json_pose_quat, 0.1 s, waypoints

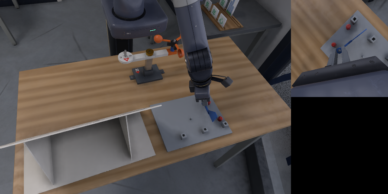R 594 165 53, 15 36 -92, 88 -47 -4, 16. Base. Camera 909 -227 665, -53 23 -82, 31 95 7
{"arm": {"position": [0.594, 0.165, 0.053], "rotation": [0.117, -0.841, -0.504, -0.160], "gripper": 0.016}, "base": [0.000, 0.000, 0.000]}

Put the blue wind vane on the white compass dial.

{"arm": {"position": [0.586, 0.156, 0.095], "rotation": [0.111, -0.861, -0.473, -0.151], "gripper": 0.000}}
